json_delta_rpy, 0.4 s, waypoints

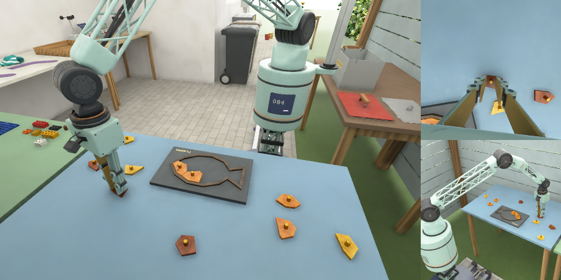R 849 -510 36, 0 0 -100, -31 -95 0, 28. Base. Camera 1227 -91 546, -79 -22 -58, -26 97 -1

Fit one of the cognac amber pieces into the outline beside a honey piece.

{"arm": {"position": {"x": -0.7, "y": 0.3, "z": -0.5}, "grip": 0.04}, "base": {"forward": -0.2, "left": 0.1, "turn_left": 0.0}}
